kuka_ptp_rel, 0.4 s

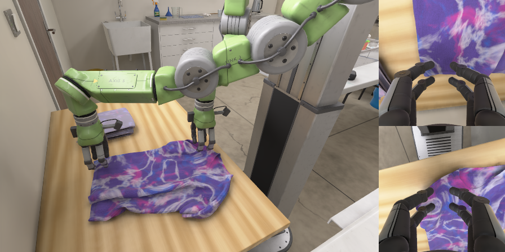R joints -48 -28 31 106 127 139 89, 260 2 49, 0 1 -100, 7 100 1, 30, tips 19 -23 147, 18 23 147, -18 23 146, -18 -23 146. L joints -23 38 17 32 33 -106 -38, 602 -23 49, 0 0 -100, 8 100 0, 29, tips 18 23 146, 18 -22 146, -18 -22 147, -18 22 146. Torso joints 764. Base. Camera 493 528 518, -27 -78 -57, -95 32 1

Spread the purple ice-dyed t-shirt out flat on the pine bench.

R: PTP_REL {A1 0.07, A2 0.45, A3 -1.07, A4 -0.14, A5 1.05, A6 -1.46, A7 0.98}
R: GRIP(34.1)
R: SET_thumb({thumb_x 0.0, thumb_y -2.0, thumb_z -0.1})
R: SET_index({index_x 0.0, index_y 2.2, index_z 0.0})
R: SET_middle({middle_x 0.0, middle_y 1.7, middle_z -0.1})
R: SET_ring({ring_x 0.0, ring_y -1.6, ring_z -0.1})
L: PTP_REL {A1 0.09, A2 0.51, A3 -0.97, A4 -0.43, A5 -0.58, A6 1.23, A7 -0.67}
L: GRIP(33.6)
L: SET_thumb({thumb_x 0.0, thumb_y 1.9, thumb_z 0.0})
L: SET_index({index_x 0.0, index_y -3.0, index_z -0.2})
L: SET_middle({middle_x 0.0, middle_y -3.0, middle_z -0.2})
L: SET_ring({ring_x 0.0, ring_y 3.0, ring_z -0.2})
